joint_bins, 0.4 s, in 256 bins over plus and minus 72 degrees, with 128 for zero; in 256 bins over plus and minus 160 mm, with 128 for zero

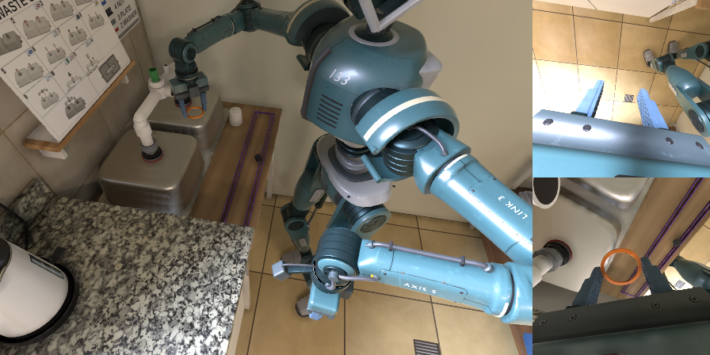R joints 63 68 -68 110 80 -90 116, 414 -326 280, 0 1 -100, -97 -26 0, 60. L joints 67 104 -80 140 85 -78 5, 246 376 300, 0 -1 -100, -52 -85 0, 53. Torso joints 492. Base. Camera 416 543 927, -19 -62 -77, -96 27 2

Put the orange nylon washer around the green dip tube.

148 123 132 107 137 109 112 112 128 128 128 128 128 128 128 124 128 128 128 128
